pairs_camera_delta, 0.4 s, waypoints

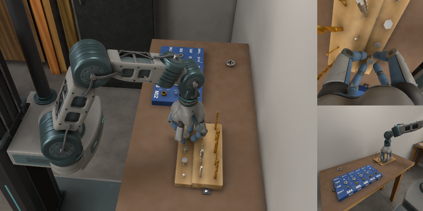R 94 96 1218, 2 70 71, -88 -33 35, 31, tips 0 -25 158, 25 0 158, 0 25 157, -25 0 158. Base. Camera 980, -2 -70 -71

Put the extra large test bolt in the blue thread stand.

position x=-1 y=+0 z=-1 rotation rx=+0.0 ry=+0.1 rz=+0.0 grip=-10 thumb thumb_x=+0 thumb_y=+5 thumb_z=+0 index index_x=-6 index_y=+0 index_z=+0 middle middle_x=+0 middle_y=-5 middle_z=+0 ring ring_x=+6 ring_y=+0 ring_z=+0
